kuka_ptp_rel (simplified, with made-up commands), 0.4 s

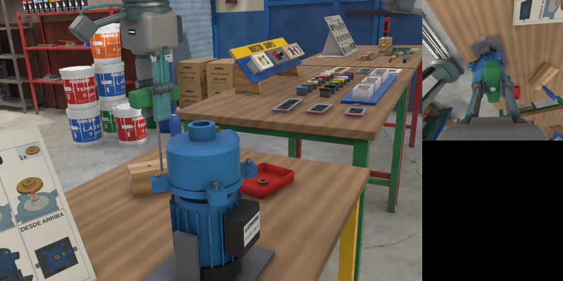R joints -17 102 196 196 -2 -101 125, 852 238 319, 3 -3 -100, 95 -31 3, 20. Torso joints 613. Base. Camera 490 680 451, 50 -81 -31, -86 -51 -5

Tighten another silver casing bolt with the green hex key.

PTP_REL {A1 -0.95, A2 0.88, A3 -9.9, A4 -9.9, A5 1.50, A6 -0.34, A7 -49.13}
GRIP(11.8)
